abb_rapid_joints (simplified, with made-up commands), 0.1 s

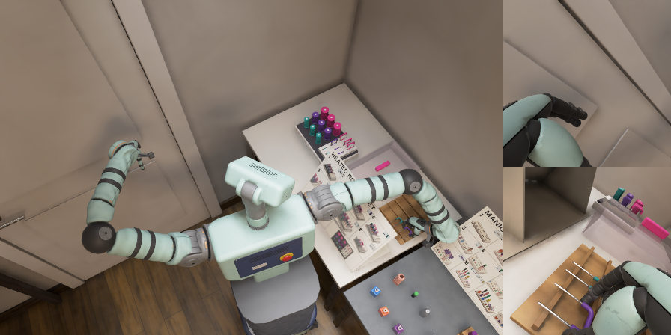R joints -6 93 -117 70 36 101 -6, -60 -606 20, -1 23 -97, 99 15 2, 19, tips 13 16 104, 13 59 105, 5 37 57. L joints 4 135 13 112 131 -58 50, 440 330 414, 0 0 -100, -100 0 0, 81, tips 13 10 103, 18 -89 104, 3 -90 105. Torso joints 276. Base. Camera -431 72 1617, 49 -9 -87, -32 -95 -8
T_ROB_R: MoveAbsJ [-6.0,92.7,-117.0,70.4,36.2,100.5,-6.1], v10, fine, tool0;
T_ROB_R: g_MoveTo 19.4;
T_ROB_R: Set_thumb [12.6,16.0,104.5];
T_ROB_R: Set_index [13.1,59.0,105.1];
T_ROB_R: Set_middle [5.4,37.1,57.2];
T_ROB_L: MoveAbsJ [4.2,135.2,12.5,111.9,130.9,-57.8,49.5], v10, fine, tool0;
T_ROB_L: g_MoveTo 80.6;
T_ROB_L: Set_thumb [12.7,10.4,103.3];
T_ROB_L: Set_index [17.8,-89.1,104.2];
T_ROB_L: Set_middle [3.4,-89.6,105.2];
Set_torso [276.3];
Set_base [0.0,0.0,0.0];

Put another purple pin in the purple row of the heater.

T_ROB_R: MoveAbsJ [-6.3,95.4,-116.4,74.8,40.4,97.3,-11.1], v200, fine, tool0;
T_ROB_R: g_MoveTo 4.4;
T_ROB_R: Set_thumb [12.8,23.6,103.4];
T_ROB_R: Set_index [13.3,53.5,103.9];
T_ROB_R: Set_middle [5.4,37.1,55.2];
T_ROB_L: MoveAbsJ [4.2,135.1,12.5,111.9,130.9,-57.8,49.5], v10, fine, tool0;
